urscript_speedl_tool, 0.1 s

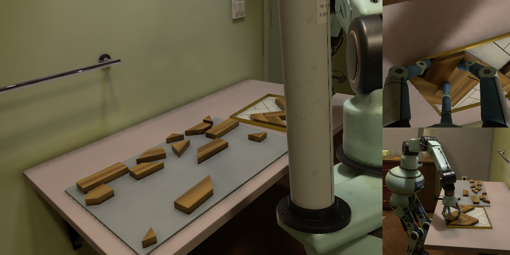R 427 441 1140, -14 99 -1, -99 -14 -6, 58, tips 0 -42 147, 29 17 146, -29 18 146. Base. Camera 478, -4 40 92, 100 9 0

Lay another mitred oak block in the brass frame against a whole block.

speedl(in_tool([0.004, 0.012, -0.060, 0.00, 0.00, 0.00]), a=5)
rq_move(122)
set_thumb([0.000, -0.074, -0.005])
set_index([0.075, 0.045, 0.000])
set_middle([-0.080, 0.040, 0.000])
set_base([0.000, 0.000, 0.00])
